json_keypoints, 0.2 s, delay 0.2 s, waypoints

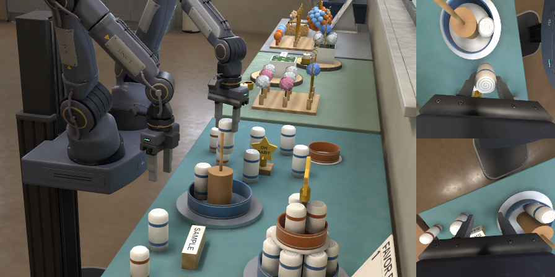R 289 -281 152, 0 0 -100, 30 95 0, 55. L 410 -15 198, -1 1 -100, -91 41 1, 46. Base. Camera 679 -1606 781, -19 91 -36, 98 21 3
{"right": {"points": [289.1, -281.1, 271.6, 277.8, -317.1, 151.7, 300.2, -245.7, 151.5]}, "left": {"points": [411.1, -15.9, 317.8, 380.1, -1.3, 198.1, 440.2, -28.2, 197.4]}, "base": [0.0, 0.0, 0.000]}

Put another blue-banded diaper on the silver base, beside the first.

{"right": {"points": [289.3, -281.9, 271.8, 277.9, -317.2, 151.6, 300.4, -245.7, 151.9]}, "left": {"points": [411.9, -87.8, 327.0, 383.6, -78.4, 207.0, 440.4, -97.6, 207.0]}, "base": [0.1, -0.3, -0.001]}
